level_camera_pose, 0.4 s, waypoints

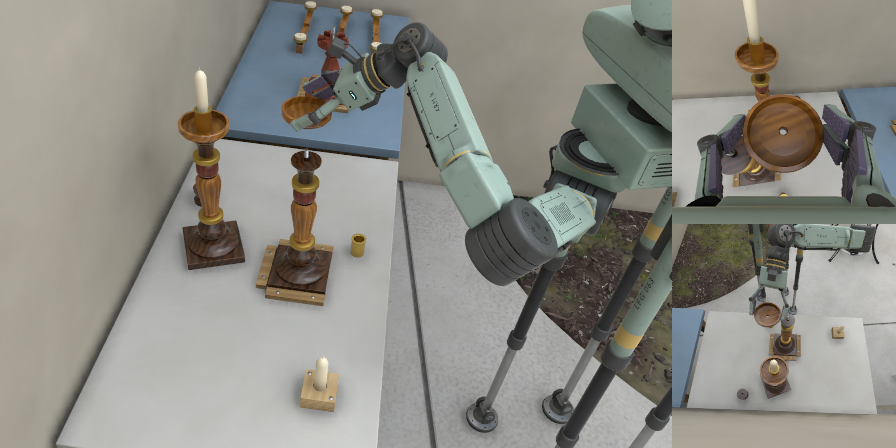R -10 619 1012, -74 63 24, 24 -8 97, 92. Camera 978, 5 66 75, 100 -7 0
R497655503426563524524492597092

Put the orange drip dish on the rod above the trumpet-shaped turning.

R498653486426563523523492597082
